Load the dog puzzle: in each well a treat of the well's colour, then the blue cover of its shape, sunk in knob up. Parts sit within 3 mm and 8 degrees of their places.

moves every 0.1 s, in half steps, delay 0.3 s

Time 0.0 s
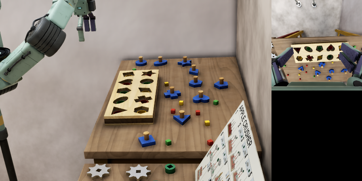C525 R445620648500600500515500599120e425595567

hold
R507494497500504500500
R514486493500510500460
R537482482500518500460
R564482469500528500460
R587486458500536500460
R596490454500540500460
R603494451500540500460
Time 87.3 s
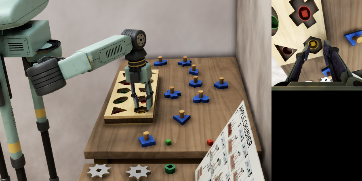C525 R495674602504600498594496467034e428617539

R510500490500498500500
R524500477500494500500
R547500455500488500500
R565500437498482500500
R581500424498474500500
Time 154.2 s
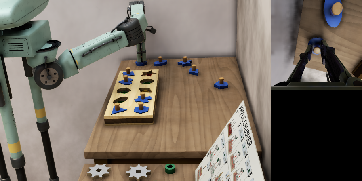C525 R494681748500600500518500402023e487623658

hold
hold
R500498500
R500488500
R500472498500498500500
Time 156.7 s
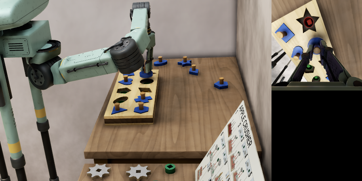C525 R500667671500600501588500453017e486622585

hold
hold
R500504502
R500508502
R500512500
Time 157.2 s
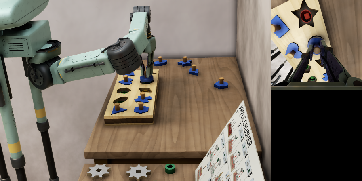C525 R500670669500600500590500456017e483621581

R500512500500498500500
R500514500
R500514500
R500512500
R500508500500500500512
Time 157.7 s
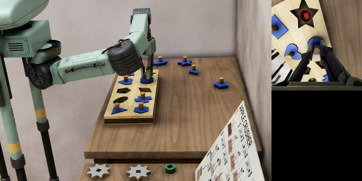C525 R500672669500600500590500457017e484622581

R500506500
R500502500
hold
hold
hold
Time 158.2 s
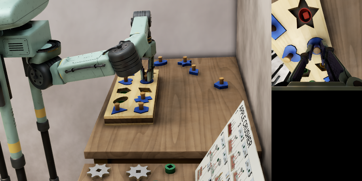C525 R500675669500600500590500457025e484623581

R500488500
R502472500
R509458506
R519450515500498500506
R544460532500496500500
R569474548500494500500
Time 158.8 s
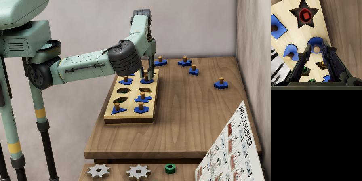C525 R500672669500600500590500457029e484622581

R585490560500492500500
R591498561500490500500
R594500564500486498500
R594502564500484498500
R594502566500482498500
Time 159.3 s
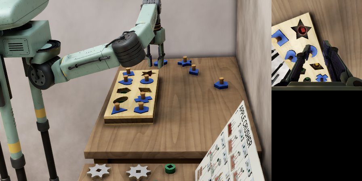C525 R513664678500600500592500460035e488618593

R594504566500482498500
R592510564500484498500
R591518561501486496500
R580534555501488496500
R566546545501490496500
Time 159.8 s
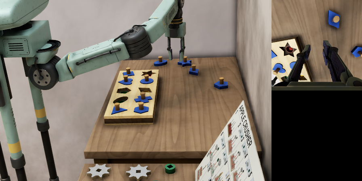C525 R537664694499600500596501473035e494620617

R541546526
R520536511500496498500
R508522502
hold
hold
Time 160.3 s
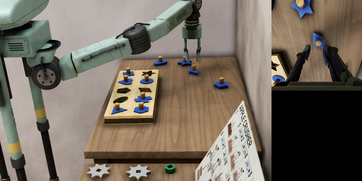C525 R554672707499600500598501483035e493626642

hold
R498512500
R498522500
R498532498
R500532500500500500489
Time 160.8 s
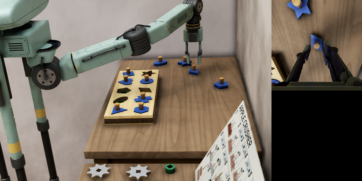C525 R555674707500600500599500484035e494627643

R500524500
R500514500
hold
hold
R500500500500500500475
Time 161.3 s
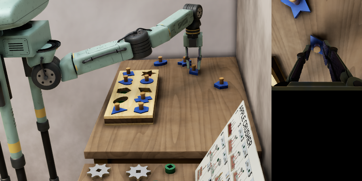C525 R555681707500600500599500484031e495630641

hold
hold
hold
hold
hold
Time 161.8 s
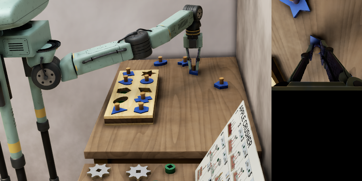C525 R555682707500600500599500484018e495631640

R500496500
R500484500
R498468500
R491438494
R482416482500498500500
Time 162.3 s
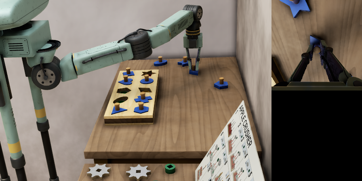C525 R555681707500600500599500484017e495631640

R464414459500494500500
R446430439500490500500
R429452423500488502500
R421474415500486502500
R417490412500484502500
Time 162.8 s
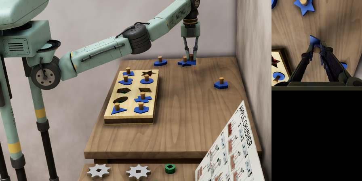C525 R551666703500600500599500485017e494623635

R417498412499480504500e481506381
R415500411499478504500
R417502412499476504500
R419500412500478502500e456492396
R416502409500478502500e444480395
